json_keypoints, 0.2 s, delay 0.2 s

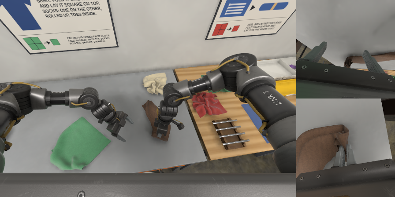R 367 -65 875, -22 12 -97, -95 20 24, 7. L 385 117 878, -17 -47 -87, 94 -34 0, 100. Base. Head 0 54. Camera 123 0 1560, 58 0 -81, 0 -100 0
{"right": {"points": [393.4, -79.0, 991.2, 379.6, -67.3, 871.8, 354.1, -61.8, 878.3]}, "left": {"points": [405.0, 173.3, 981.6, 441.0, 96.2, 878.0, 328.7, 137.0, 877.5]}, "base": [0.0, 0.0, 0.000], "head": [0.001, 0.950]}

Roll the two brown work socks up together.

{"right": {"points": [440.4, -81.2, 978.6, 400.6, -68.9, 865.3, 376.9, -65.6, 877.1]}, "left": {"points": [405.2, 173.4, 981.8, 441.2, 96.3, 878.3, 328.9, 137.1, 877.7]}, "base": [0.0, 0.0, 0.001], "head": [0.002, 0.949]}
